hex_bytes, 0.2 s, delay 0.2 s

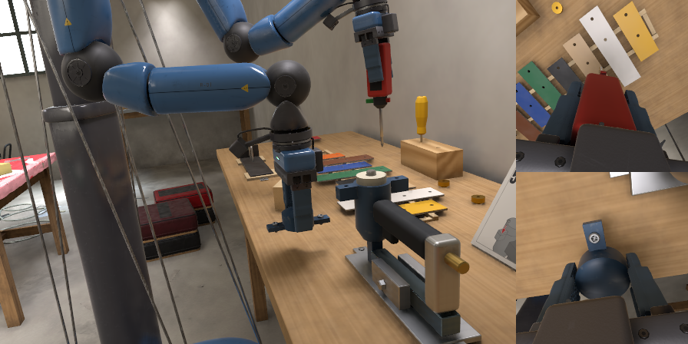R 41 259 663, 0 100 0, 17 0 -99, 53. L 255 50 897, 10 99 -7, -59 0 -80, 46. Base. Camera 328, -3 25 97, 99 11 0

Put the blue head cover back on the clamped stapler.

8938CD5DE8008008008948008008008008008009CF800800800
